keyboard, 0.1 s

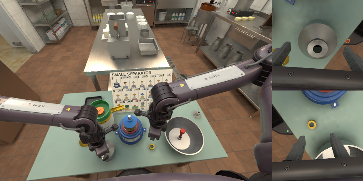R 87 548 199, 0 100 0, 28 0 96, 51. L -165 617 145, 0 100 0, 50 0 -86, 110. Base. Camera 717, 0 75 66, 100 0 0

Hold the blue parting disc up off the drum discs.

R> a16 r13 w10 e1 L> a3 r6 w1
